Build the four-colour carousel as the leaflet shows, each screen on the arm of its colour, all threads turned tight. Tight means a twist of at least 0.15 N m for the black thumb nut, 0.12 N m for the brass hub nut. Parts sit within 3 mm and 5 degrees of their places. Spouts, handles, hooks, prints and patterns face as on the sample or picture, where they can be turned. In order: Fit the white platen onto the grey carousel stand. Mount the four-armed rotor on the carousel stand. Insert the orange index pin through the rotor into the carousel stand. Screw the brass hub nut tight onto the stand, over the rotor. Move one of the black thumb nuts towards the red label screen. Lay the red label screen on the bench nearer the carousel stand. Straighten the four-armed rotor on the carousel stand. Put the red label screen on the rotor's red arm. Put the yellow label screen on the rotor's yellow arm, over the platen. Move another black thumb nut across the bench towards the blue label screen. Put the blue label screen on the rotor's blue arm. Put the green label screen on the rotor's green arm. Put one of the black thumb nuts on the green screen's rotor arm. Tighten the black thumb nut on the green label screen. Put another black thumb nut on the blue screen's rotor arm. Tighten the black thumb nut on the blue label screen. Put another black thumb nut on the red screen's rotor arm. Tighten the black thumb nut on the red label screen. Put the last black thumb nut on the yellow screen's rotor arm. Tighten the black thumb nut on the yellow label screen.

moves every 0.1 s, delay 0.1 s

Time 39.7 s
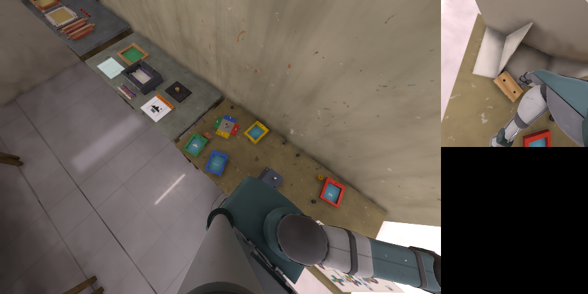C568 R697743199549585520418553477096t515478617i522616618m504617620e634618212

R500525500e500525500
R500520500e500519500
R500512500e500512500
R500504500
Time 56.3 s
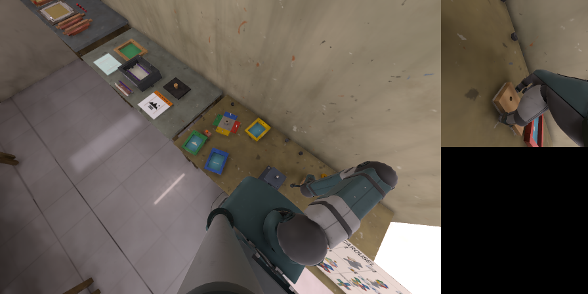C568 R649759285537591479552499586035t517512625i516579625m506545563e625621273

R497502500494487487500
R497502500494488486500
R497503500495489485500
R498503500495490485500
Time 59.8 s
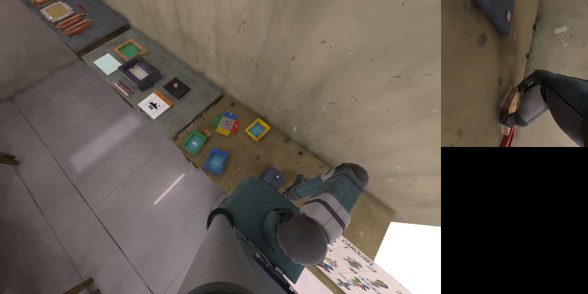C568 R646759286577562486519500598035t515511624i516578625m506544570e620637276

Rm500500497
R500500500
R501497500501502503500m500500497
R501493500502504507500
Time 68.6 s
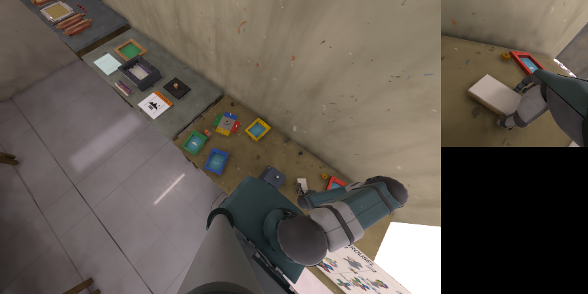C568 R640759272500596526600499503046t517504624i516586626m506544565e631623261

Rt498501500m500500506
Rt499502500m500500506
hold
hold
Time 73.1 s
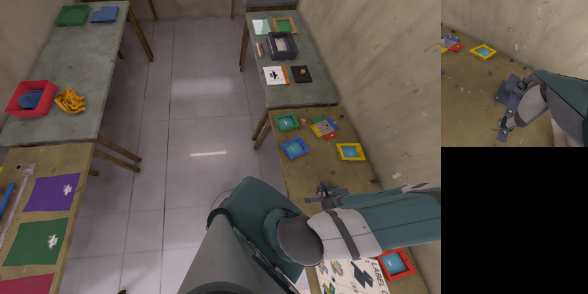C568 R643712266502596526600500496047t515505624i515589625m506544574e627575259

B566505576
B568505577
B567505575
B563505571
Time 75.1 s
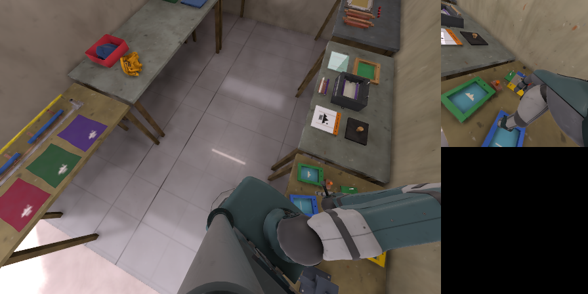C568 R644712266502596526600499496047t515505624i515589625m506544574e626575254

B508500459
R500500499 B510500452
B512499446
B513499440
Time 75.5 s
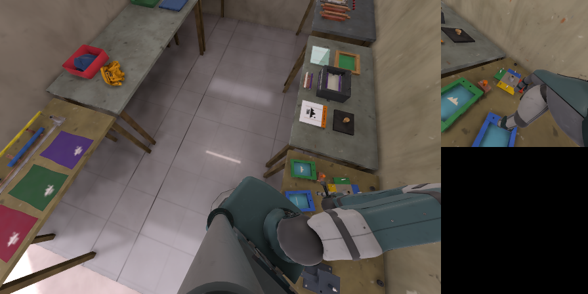C568 R644712266502597526600499496047t515505624i515589625m506544574e626575253

B514499434
R500500499 B514499429
B515499425
B516499421
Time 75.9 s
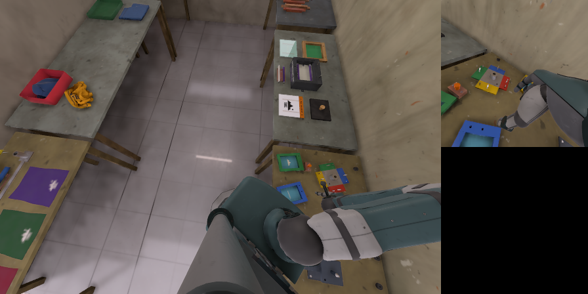C568 R644712266502597526600500495047t515505624i515589625m506544574e626575253

B518499418
R501500500 B518499416
B518498414
B518498413
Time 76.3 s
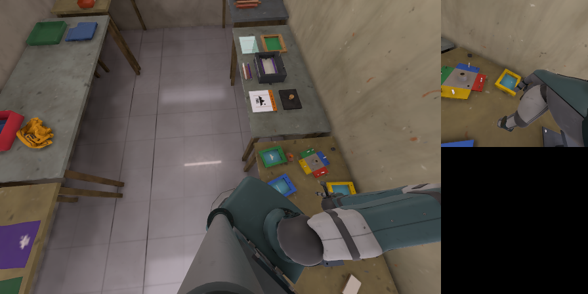C568 R644712265502597526600500495047t515505624i515589625m506544574e627575251

B518498414
B517498417
B517498418
B516498422
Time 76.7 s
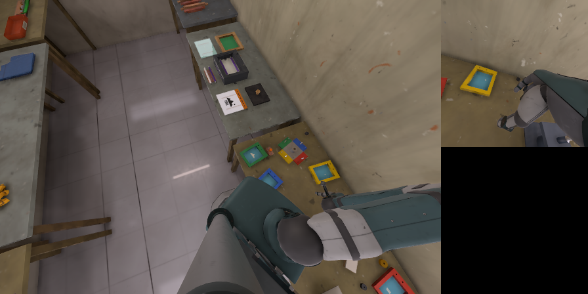C568 R644712266502597526600500495047t515505624i515589625m506544574e626575253

B516498426
B515499431
B514499436
B512499440
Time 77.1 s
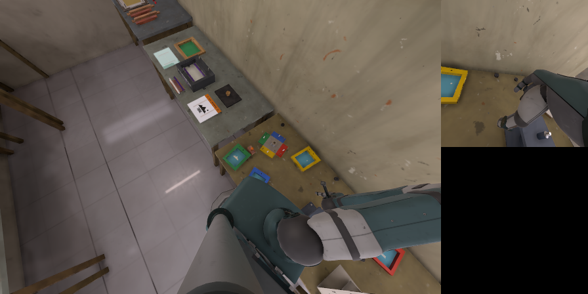C568 R644712266502597526600500495047t515505624i515589625m506544574e626575253

B511499446
B510499453
B509499460
B507499467
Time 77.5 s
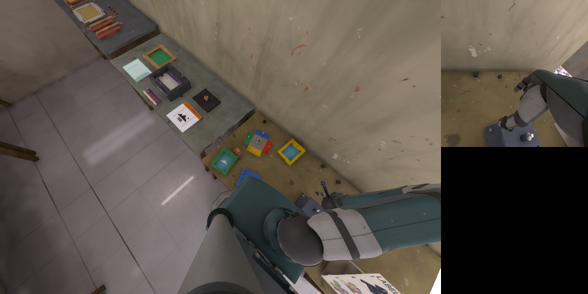C568 R644712266502597526600500495047t515505624i515589625m506544574e626575253

R499500500 B505499475
B503499483
B502499491
hold
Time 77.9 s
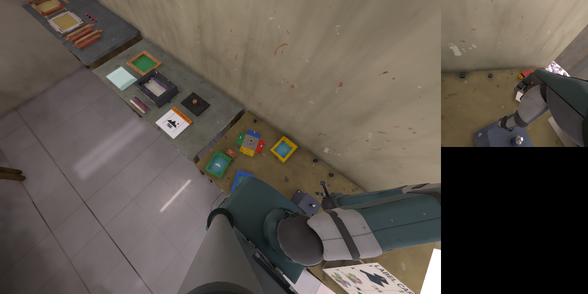C568 R643712266502597526600500496047t515505624i515589625m506544574e626575253

R500500501
hold
hold
hold
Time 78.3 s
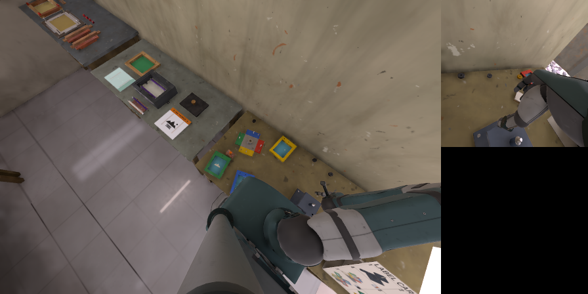C568 R643712266502597526600500496047t515505624i515589625m506544574e626575253

R508504500500500497500t500498500i500502500 B500500500
R518508500500500494500
R528512499500499491500
R534515498500499488500
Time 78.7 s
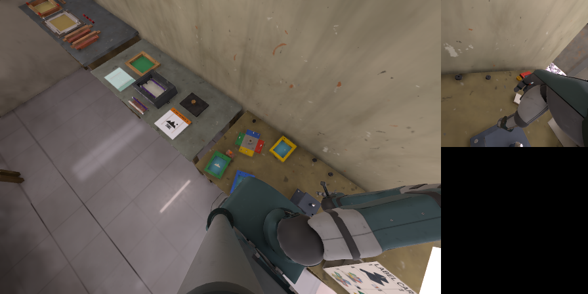C568 R647714266506596526600495496049t515503624i515590625m506544574e627578253

R539519496499499486500
R541521494498500486500
R541524490497500487500
R539526485496500489500
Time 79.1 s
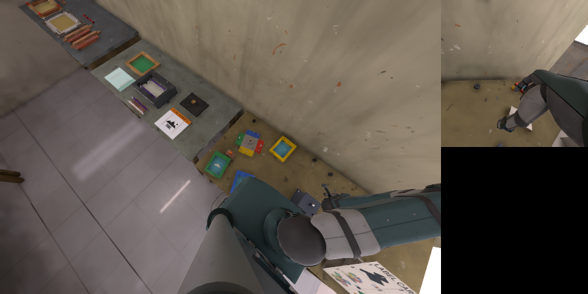C568 R664722265523594525597477497050t515503624i515591625m506544574e632592251

R537528481494501494500
R534528478493501499500
R530528475491501505500
R525528473491500510500
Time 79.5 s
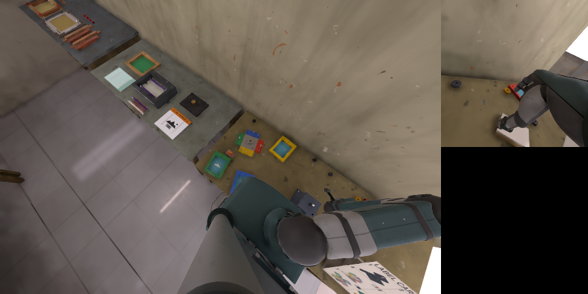C568 R680734258532593517595468499050t515503624i515591625m506544574e636606245

R517525474492500513500
R509522476493500515500
R503517480495500514500
R500513483496500512500
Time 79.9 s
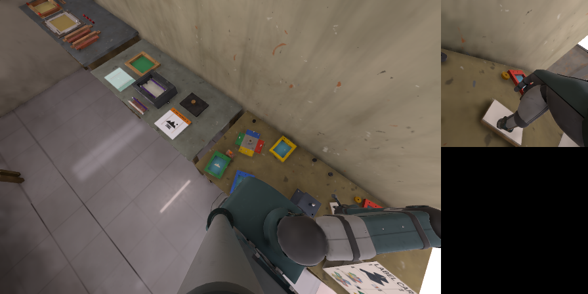C568 R687745247514599506599486502050t515503624i515591625m506544574e636610238

R500509487497500508500
R500506492498500505500
R499503496499500503500
hold
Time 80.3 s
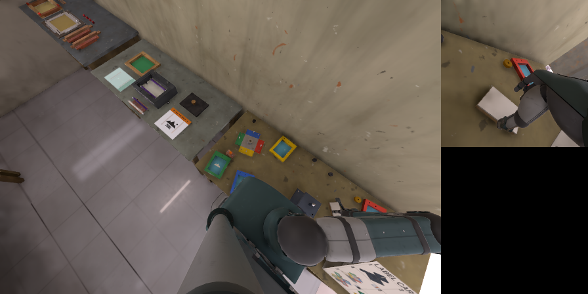C568 R687750241501600501600499503050t515503624i515591625m506544574e637612235

R500500499
hold
hold
hold
R500507501t500503500i500497500
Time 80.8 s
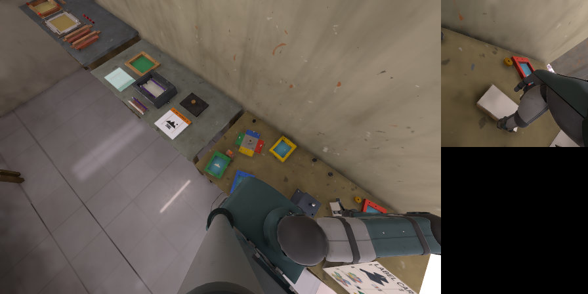C568 R687750241500600501600500502050t515503624i515591625m506544574e637612235

R500513501t500511500i500489500m500500498
R500515500t500505500i500495500m500499500
R500514500t501515500i501486500m500500498
R500512500t500496500i500504500m500500501
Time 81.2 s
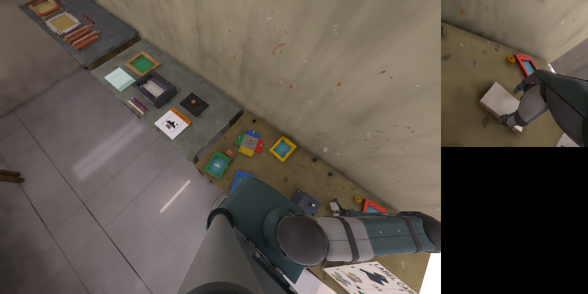C568 R687755241500600501600500503039t515510625i515584626m506543573e636616235

R500510500
R500507500t500493499i500507499
R500503500m500500501
Rt500499500i500501500
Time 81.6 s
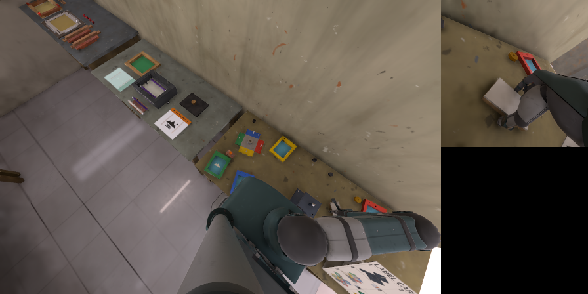C568 R687759241500600501600500503045t515506624i515587625m506544574e636621235

Rt500507500i500493500
Rt500507500
Rt500505500
Rt500504500i500499500
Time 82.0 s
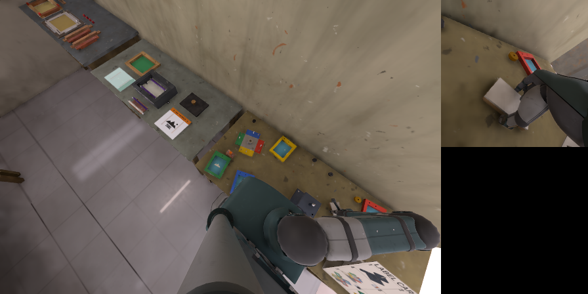C568 R687759241500600501600500503038t515511624i515582625m506544574e636621235

Ri500496500
Rt501513499i501486499m500500498
Rt501522497i502476496m500500497
Rt502526496i503474495m500500497
Rt502528495i503473494m500500497
Rm500500497
Rm500500497
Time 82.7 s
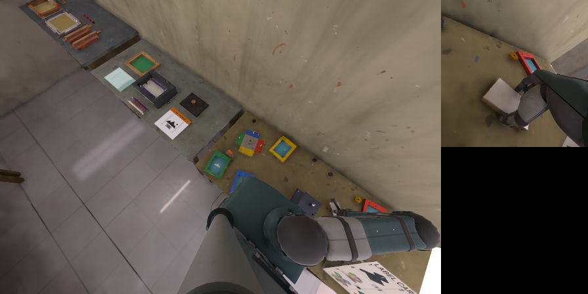C568 R687759241500600501600500503034t515513624i516579625m506544571e636621235

Rm500500497
hold
R499499499m500500497
R493499496502503500500
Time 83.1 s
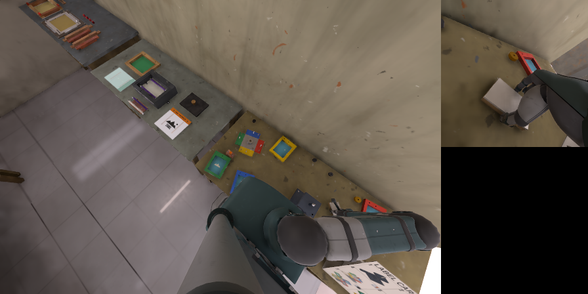C568 R686759241500600501600500503034t515513624i516580625m506544567e636621235

R486499493504507500500m500500497
R481499490505509500500
R478499488506511499500
R477500488507512499500m500501498
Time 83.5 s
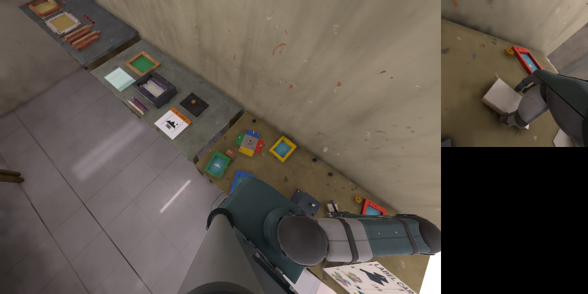C568 R680758238501600507600500492034t515513624i516580625m506544564e636619233

R478500488507512499500
R480500489507511499500
R482500490507511499500
R485501492507511498500
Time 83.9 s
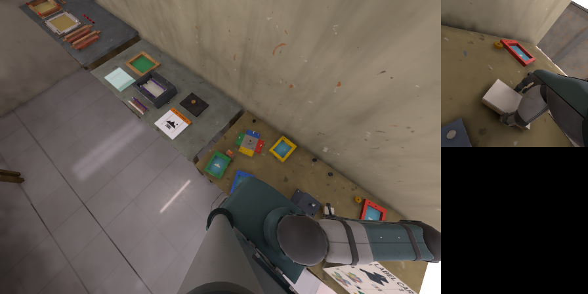C568 R672758233505598517597500474034t515513624i516580625m506545562e636619229

R488501493507511497500t504527494i501473494
R491501495507511497500
R493500496507510497500
R495500498506508498500
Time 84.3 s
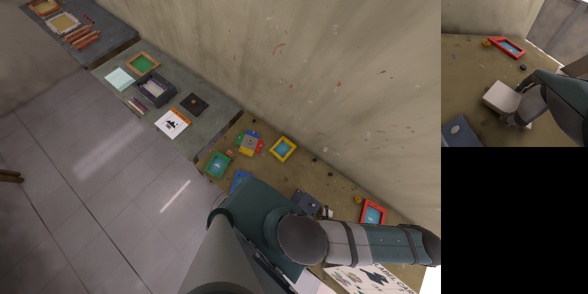C568 R667758231512596526591500459034t516513624i514580625m506545562e636621226

R497501499504505498500t501521497i503480497
Rt500507500i501493500
R500500500501501500500t500499500i500501500
Rt500497500i500503500
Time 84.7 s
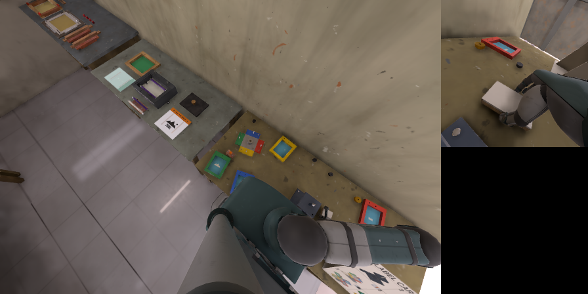C568 R666759231516594529588500453036t516512624i514580625m506545562e636622225

R500500500500500500500t500496500i500505500
Rt499491500i500509500m500499505
Rt499493500i500507500m500499506
Rt499497500i501503500m500501507
